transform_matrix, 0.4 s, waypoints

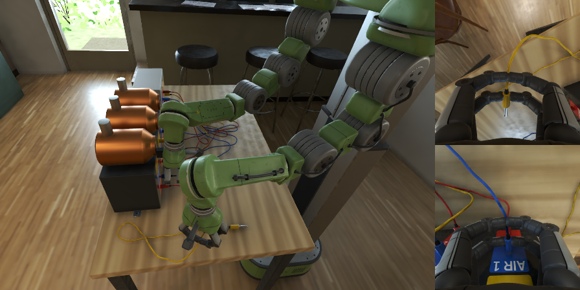R 568 111 75, 8 0 -100, 0 100 0, 0, tips 18 -7 129, 18 4 129, -18 12 129, -18 -11 129. L 486 337 94, -2 -3 -100, 87 -49 0, 0, tips 18 6 130, 18 -5 130, -18 -13 128, -18 10 128. Base. Camera 519 620 672, -14 -74 -66, -99 13 6
right matrix: -0.997 0.004 0.076 0.568 0.003 1.000 -0.002 0.111 -0.076 -0.002 -0.997 0.075; gripper: 0.000; thumb: 0.018 -0.007 0.129; index: 0.018 0.004 0.129; middle: -0.018 0.012 0.129; ring: -0.018 -0.011 0.129
left matrix: 0.485 0.874 -0.019 0.486 0.874 -0.486 -0.030 0.337 -0.035 -0.002 -0.999 0.094; gripper: 0.000; thumb: 0.018 0.006 0.130; index: 0.018 -0.005 0.130; middle: -0.018 -0.013 0.128; ring: -0.018 0.010 0.128
base: 0.000 0.000 0.000

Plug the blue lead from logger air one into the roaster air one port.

right matrix: -0.994 -0.003 0.109 0.583 -0.003 1.000 0.002 0.111 -0.109 0.001 -0.994 0.075; gripper: 0.001; thumb: 0.018 0.012 0.114; index: 0.018 -0.025 0.103; middle: -0.018 -0.017 0.107; ring: -0.018 0.018 0.105
left matrix: 0.479 0.878 -0.018 0.486 0.877 -0.479 -0.034 0.337 -0.039 0.000 -0.999 0.093; thumb: 0.018 -0.013 0.114; index: 0.018 0.025 0.103; middle: -0.018 0.016 0.107; ring: -0.018 -0.019 0.105
